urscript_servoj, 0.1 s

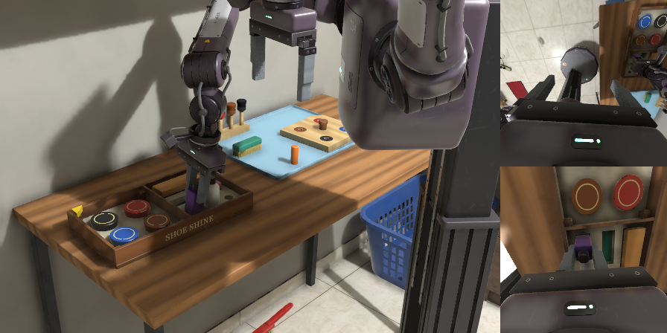R joints 95 35 -118 113 -64 -15 127, 424 -129 75, 15 -1 -99, 62 -78 11, 30. L joints 162 43 -106 136 -75 61 -145, 272 132 418, 0 0 -100, 52 -85 0, 110. Torso joints 762. Base. Camera 366 1067 734, -5 -89 -44, -100 5 1
servoj([1.6586, 0.6042, -2.0519, 1.9792, -1.1191, -0.2544, 2.2226]) # right
rq_move(186) # right
servoj([2.8305, 0.7520, -1.8497, 2.3732, -1.3106, 1.0579, -2.5261]) # left
rq_move(0) # left
set_torso([0.762])
set_base([0.000, 0.000, 0.0000])

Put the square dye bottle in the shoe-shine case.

servoj([1.6512, 0.5943, -2.0459, 1.9459, -1.1271, -0.2092, 2.2045]) # right
rq_move(194) # right
